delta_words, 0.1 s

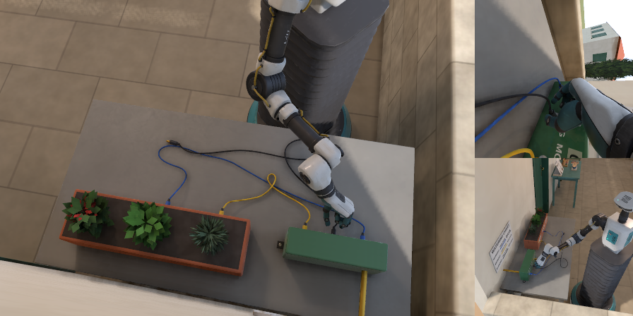R 263 1216 238, -11 81 -58, 98 0 -18, 15, tips 15 25 124, 15 68 126, 6 44 74, -10 40 66, -21 39 60. Base. Camera 2075, -3 93 36, 100 4 0

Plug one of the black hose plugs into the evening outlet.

R down 4 near 1 tipaway 0 open 1t500500500i500500500m500500499r500500500l500500500 B500500500
